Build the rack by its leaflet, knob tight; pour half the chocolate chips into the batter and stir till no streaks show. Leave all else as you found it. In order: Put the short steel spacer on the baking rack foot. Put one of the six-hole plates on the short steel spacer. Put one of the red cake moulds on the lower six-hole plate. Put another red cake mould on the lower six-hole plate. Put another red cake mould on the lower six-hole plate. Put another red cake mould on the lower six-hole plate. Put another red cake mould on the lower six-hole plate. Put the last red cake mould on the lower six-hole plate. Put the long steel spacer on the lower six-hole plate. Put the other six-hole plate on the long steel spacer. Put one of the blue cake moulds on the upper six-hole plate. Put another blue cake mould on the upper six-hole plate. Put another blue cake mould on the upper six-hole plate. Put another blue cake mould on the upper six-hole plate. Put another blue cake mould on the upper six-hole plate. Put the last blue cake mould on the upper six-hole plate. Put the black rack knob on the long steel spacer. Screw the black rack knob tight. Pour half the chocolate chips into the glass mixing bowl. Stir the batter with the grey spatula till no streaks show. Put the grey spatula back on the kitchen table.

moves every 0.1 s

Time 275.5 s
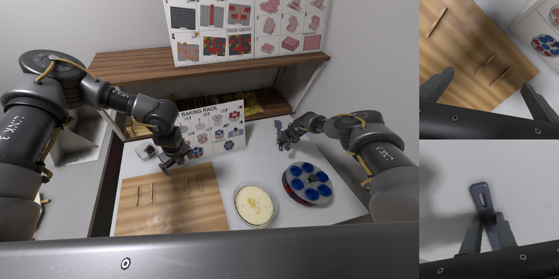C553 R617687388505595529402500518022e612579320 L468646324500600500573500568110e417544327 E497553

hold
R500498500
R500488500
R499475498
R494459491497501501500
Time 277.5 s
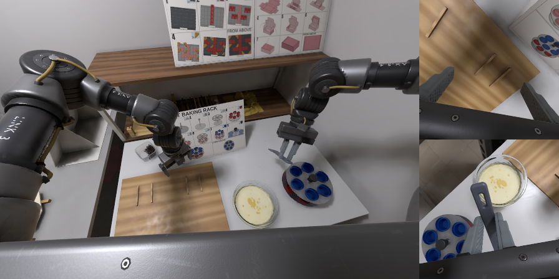C553 R571617316483586451405499531020e627531314 L468646324500600500573500568110e417544328 E497553

R458475436476504509500
R457478436476504509500
R458480437477504508500
R461483442479503508500
R468486454483503506500
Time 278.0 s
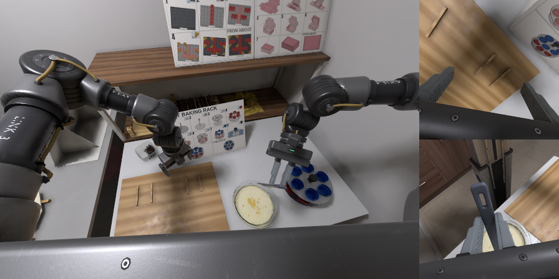C553 R552607287471560426407500536020e629540314 L468646324500600500573500568110e417544327 E497553

R477490467487502505500
R488494483
R495497493
R499499499499501500500
hold
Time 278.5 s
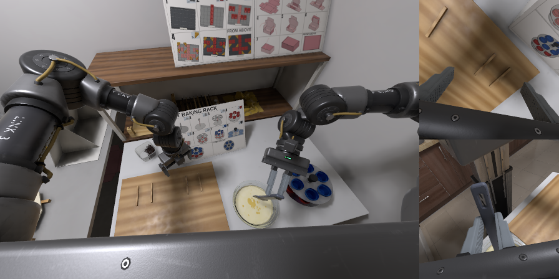C553 R548605281468553421408500538020e629545314 L468646324500600500573500568110e417544327 E497553

hold
R499509500
R499519500
R499529500
R500534501
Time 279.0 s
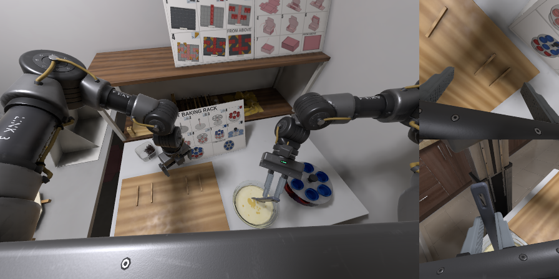C553 R548613281468552421408500538020e628549315 L468646324500600500573500568110e417544327 E497553

R500533503
R502529504500500500500
R502525505
R502524505
R502522506
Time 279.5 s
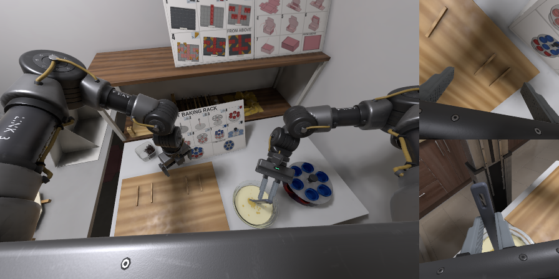C553 R548627283467552421408500538020e624557318 L468646324500600500573500568110e417544327 E497553

R500519507
R491511510
R480505509
R472500493e484506509
R473499472e491513504
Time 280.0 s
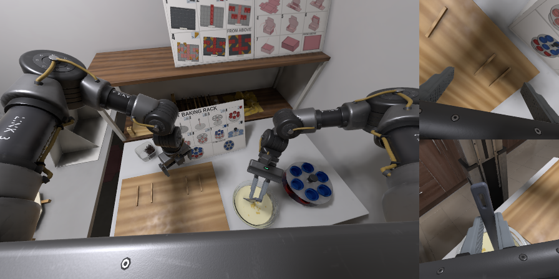C553 R541631283468552421407501538020e618561321 L468646324500600500573500568110e417545327 E497553

R491499458e506513494
R514499457e522507484
R536499474
R546499497
R541500526
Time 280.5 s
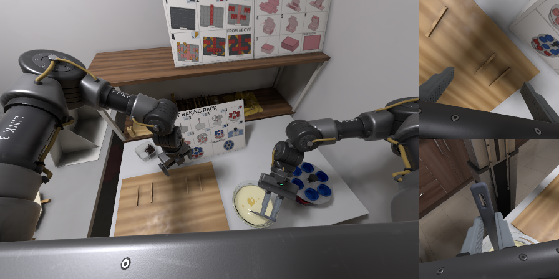C553 R552631273467552421408500539020e627562315 L468645324500600500573500568110e416544328 E497553

R528500544
R504500552
R483499547
R464500526e467500523
R456500502
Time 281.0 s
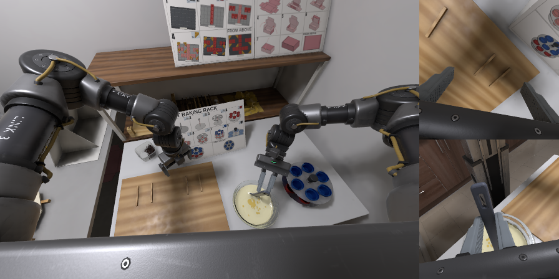C553 R548631290468552421408501538020e621558319 L468646324500600500573500568110e417544327 E497553

R459500474
R471499456
R495499449500501501500
R516499454
R536499475
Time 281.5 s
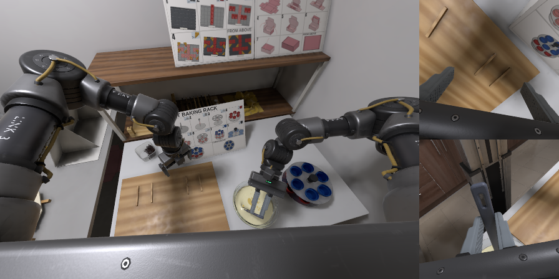C553 R543631272467553422408500539020e621565318 L468646324500600500573500568110e417544327 E497553

R545499498e531486479
R541500525e519480489
R528500543e502480502
R505500551
R483499546
